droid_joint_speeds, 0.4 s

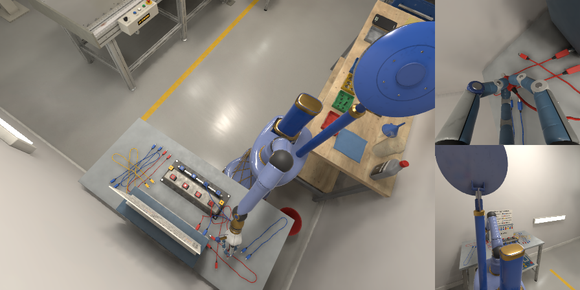R joints 0 32 -2 107 104 19 59, 680 55 144, 68 28 -67, -62 -27 -74, 5, tips 0 -6 144, 12 4 146, -12 3 147. Torso joints 560. Base. Camera 660 -134 1315, -35 -15 -92, -54 84 7

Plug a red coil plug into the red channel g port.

[0.19, -0.53, -0.11, 0.38, -0.45, 0.07, 0.42, 0.97, 0.000, -0.002, 0.000, 0.005, 0.003, 0.005, -0.003, 0.003, 0.005, 0.000, 0.000, 0.000, 0.000]
